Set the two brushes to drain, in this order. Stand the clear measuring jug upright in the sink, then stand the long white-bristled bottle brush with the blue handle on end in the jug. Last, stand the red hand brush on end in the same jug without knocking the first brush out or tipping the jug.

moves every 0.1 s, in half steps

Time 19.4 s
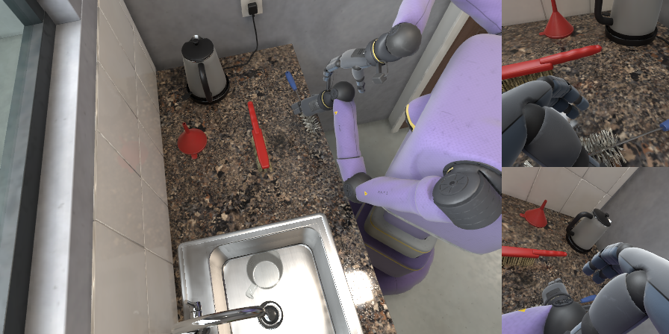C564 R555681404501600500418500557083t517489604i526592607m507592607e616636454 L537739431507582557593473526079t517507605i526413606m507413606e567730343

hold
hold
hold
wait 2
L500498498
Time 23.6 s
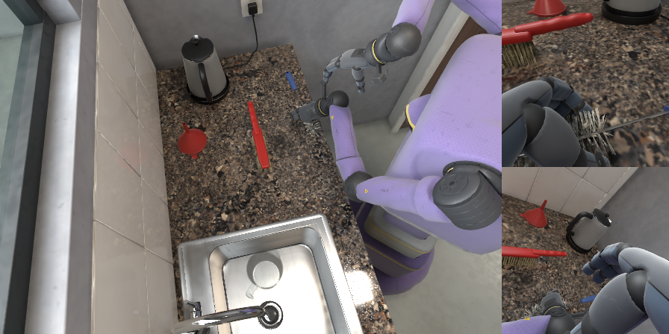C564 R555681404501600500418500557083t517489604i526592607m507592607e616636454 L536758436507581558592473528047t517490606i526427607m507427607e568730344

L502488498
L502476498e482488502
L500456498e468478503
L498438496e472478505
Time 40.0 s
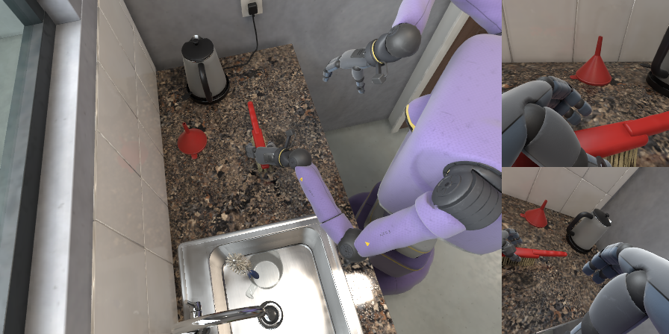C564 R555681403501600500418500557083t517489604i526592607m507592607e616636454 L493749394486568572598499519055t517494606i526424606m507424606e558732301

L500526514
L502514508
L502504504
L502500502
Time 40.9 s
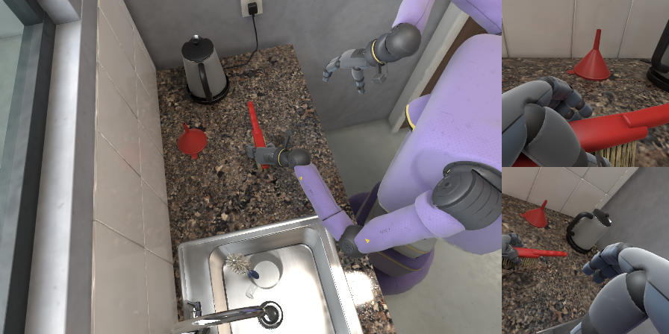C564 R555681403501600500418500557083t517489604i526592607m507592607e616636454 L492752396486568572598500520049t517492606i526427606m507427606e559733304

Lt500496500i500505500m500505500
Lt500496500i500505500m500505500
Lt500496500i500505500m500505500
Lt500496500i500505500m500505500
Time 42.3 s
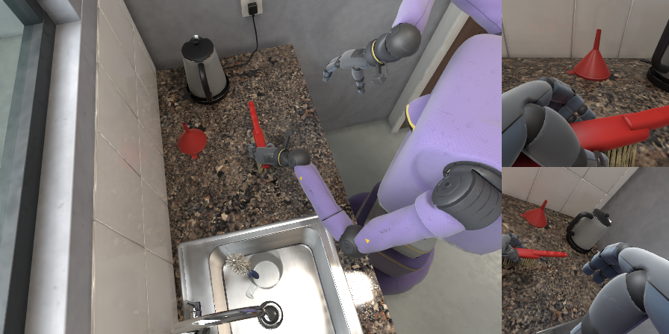C564 R555681403501600500418500557083t517489604i526592607m507592607e616636454 L492752396486568572598500520034t517487606i526438607m507438607e559733304

Lt502474493i500516494m500509497
Lt503466489i500522491m500512496
Lt504468489
Lt506468489i500524490m500513496
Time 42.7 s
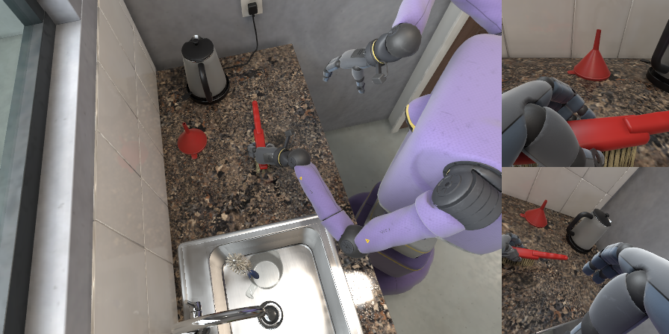C564 R555681403501600500418500557083t517489604i526592607m507592607e616636454 L492752396486568572598500520028t514483605i526439606m507439606e559733304

hold
Li500523490
L502496500
L502488500
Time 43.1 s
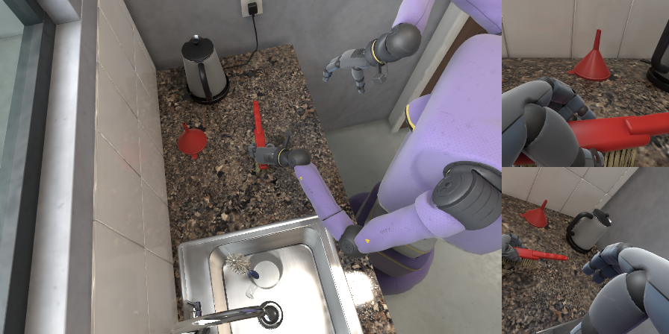C564 R555681403501600500418500557083t517489604i526592607m507592607e616636454 L492752396486568572598500520028t513483605i526440606m507440606e559733304

L502476500t509467488
L502454498e482486496
L502434496
L502422490
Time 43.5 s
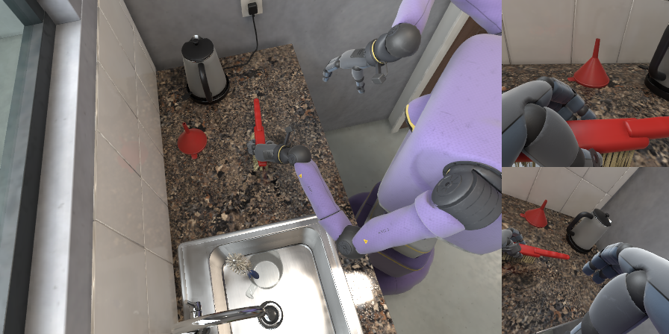C564 R554681404501600500418501557083t517489604i526592607m507592607e616636454 L492746396486568572598500520027t512483605i526440606m507440606e556731303

L502420488
L500436488t512467488
L502458490
L504478494
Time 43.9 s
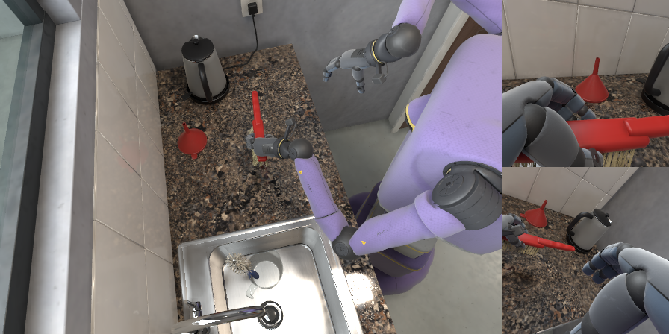C564 R555681403501600500418500557083t517489604i526592607m507592607e616636454 L492732393486568572598500519027t513483605i526440606m507440606e553728302

hold
hold
hold
L502494496498502504500t512467488
L504492488496506506500
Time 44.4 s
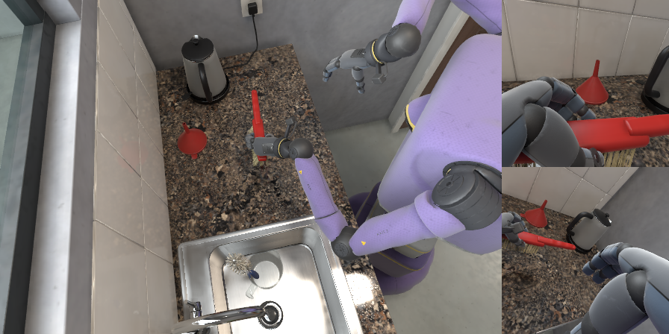C564 R555681403501600500418501557083t517489604i526592607m507592607e616636454 L492731393486569571598501519028t514483605i526440606m507440606e553727301

L507488474492510512500
L507484464488514516500
L509482456484518520500e487472440
L509480450481520524500
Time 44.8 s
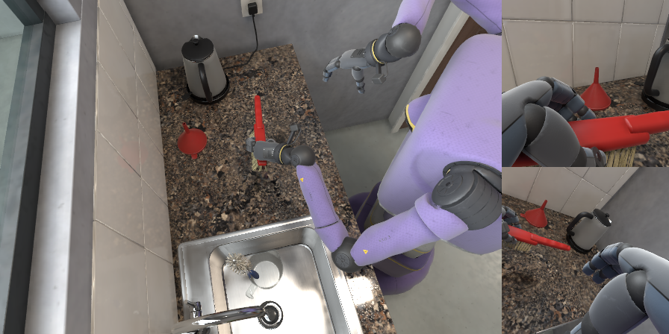C564 R555681403501600500418501557083t517489604i526592607m507592607e616636454 L493729387485572567599510510028t516484606i526440606m507440606e551724291

L509480448481522524500
L509478448481522524500
L509478448481522524500
L509478448481522524500
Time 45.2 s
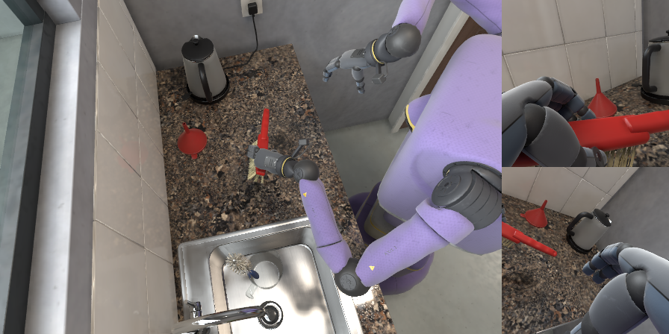C564 R554681403501600500418500557083t517489604i526592607m507592607e616636454 L494725374481579558595530489028t516484606i526440606m507440606e550715276

L509480448481522524500
L511480446481522526500
L511478448481522524500
L509478448479520524500
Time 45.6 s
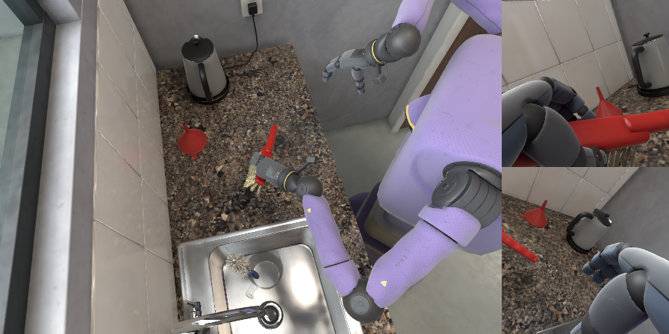C564 R554681403501600500418501557083t517489604i526592607m507592607e616636454 L496722363476583550585544469028t516484606i526440606m507440606e552702262

L509480446479520524500
L511480446481522524500
L509480446481522524500
L509478448481520526500
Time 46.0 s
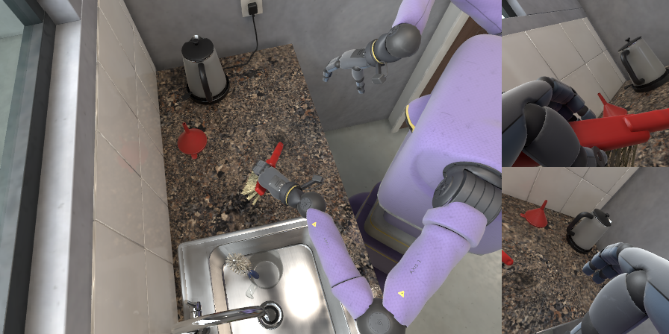C564 R554681403501600500418501557083t517489604i526592607m507592607e616636454 L497718351468585542569552450028t517484606i526440606m507440606e554683251

Re498504500 L511480450481522526500e506368482
L513480450479522524500e510380494
L511478444479520524500
L513480444481522522500
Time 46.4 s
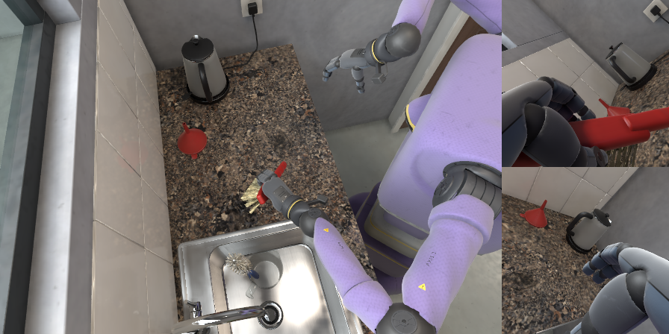C564 R554681404501600500418500557083t517489604i526592607m507592607e616636454 L498715340458583536550554432028t517484606i526440606m507440606e557658248

L511482448482520522500
L509482452482518522500
L507486462486516518500
L507488474492512512500
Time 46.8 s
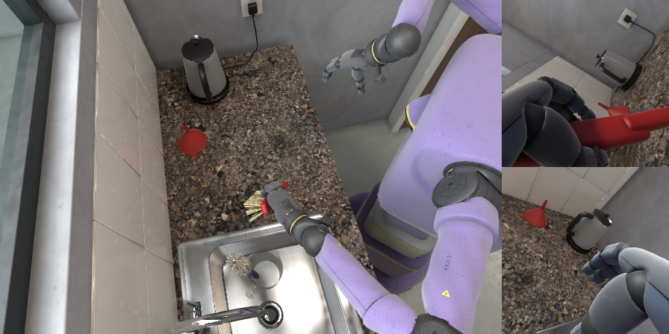C564 R555681403501600500418501557083t517489604i526592607m507592607e616636454 L500712330451581532532551420029t518484606i526440606m507440606e566654243

L506490482494508510500
L504490482494506508500
L504490482494506508500
L504490484494506508500
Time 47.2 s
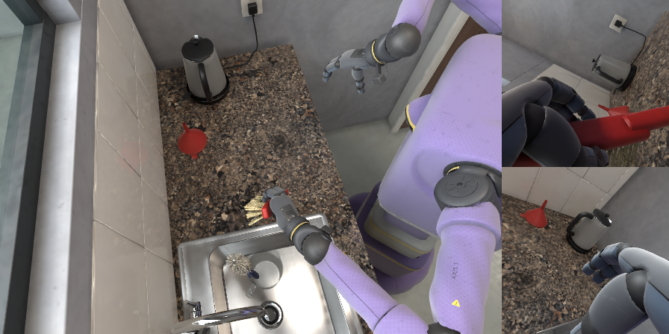C564 R554681403501600500418501557083t517489604i526592607m507592607e616636454 L500711326447579531524549416029t518484606i526440606m507440606e571658240

L506490482492508508500
L506490482492508508500
L506490482494508510500
L506490482494508510500
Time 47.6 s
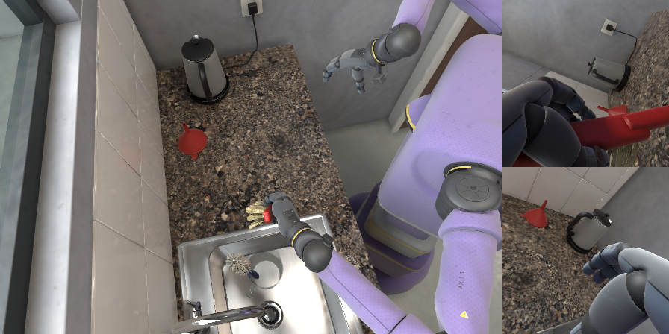C564 R555681403501600500418501557083t517489604i526592607m507592607e616636454 L501710322445578530518546413029t518484606i526440606m507440606e577666237

L506488482494508510500
L507490476492510512500
L509494460486516516500
L511500444481520522500
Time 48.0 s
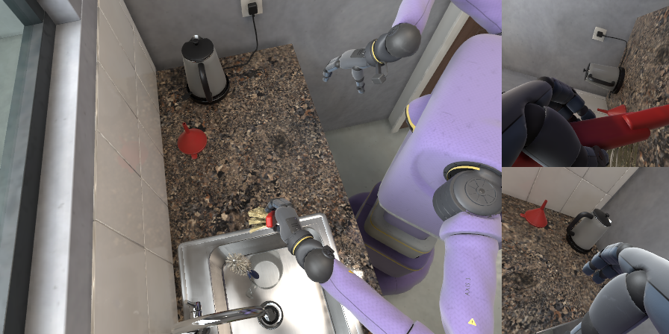C564 R554681403501600500418501557083t517489604i526592607m507592607e616636454 L501709315440574529505540408029t519484606i526440606m507440606e583672235

L511508436481522524500
L512514432481522524500
L514518432481522524500t506466488i500522491
L514520432481522524500e534538501
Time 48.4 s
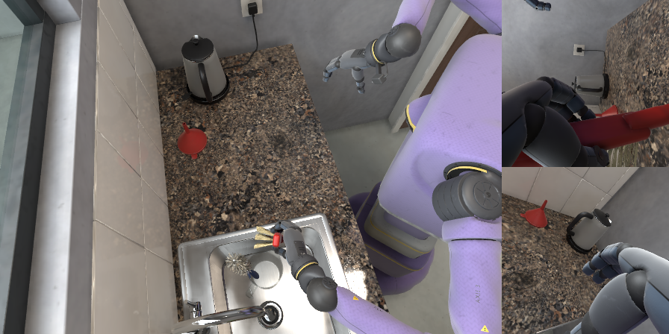C564 R555681403501600500418500557083t517489604i526592607m507592607e616636454 L503711303433568529487528405029t519484606i526440606m507440606e592681233

L511518438483520522500e528536503
L509514448486516518500
L507508466490510512500
L506504480494506508500
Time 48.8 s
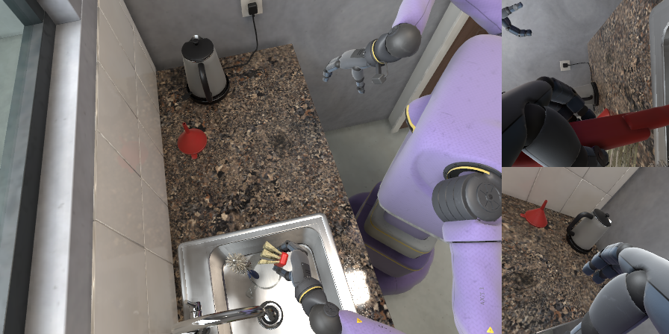C564 R555681403501600500418500557083t517489604i526592607m507592607e616636454 L504716290427561531470513405029t518484606i526440606m507440606e597687234

L504498492
hold
Lt505466488
hold
